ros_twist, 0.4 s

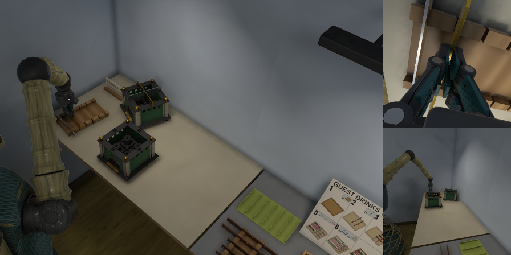R 825 -81 842, 0 0 -100, 67 -75 0, 4. Base. Camera -675 -595 2332, 69 -7 -72, -2 -100 8

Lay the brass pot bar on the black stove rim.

twist: {linear: {x: -0.047, y: -0.062, z: 0.188}, angular: {x: -0.01, y: 0.01, z: 0.02}}
gripper: {position: 0.000}
cmd_vel: {linear: {x: 0.000, y: 0.000}, angular: {z: 0.000}}
